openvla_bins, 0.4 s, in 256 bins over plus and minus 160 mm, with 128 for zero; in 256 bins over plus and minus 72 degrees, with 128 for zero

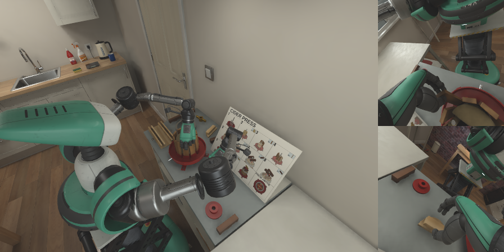R 152 236 874, 12 76 64, -84 42 -35, 44, tips 15 18 124, 24 76 125, 6 76 125, -10 40 66, -21 38 59. L -20 100 900, 4 63 77, 9 -77 63, 6, tips 13 -36 124, 23 -57 125, 5 -57 125, -10 -43 56, -22 -42 51. Base. Camera 831, -11 -76 -64

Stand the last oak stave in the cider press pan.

128 128 128 128 128 128 116 128 128 128 128 128 128 128 128 128 128 128 128 128 128 128 126 124 134 121 131 127 0 129 128 128 128 128 128 128 128 128 128 128 128 128 128 128 128 128 128
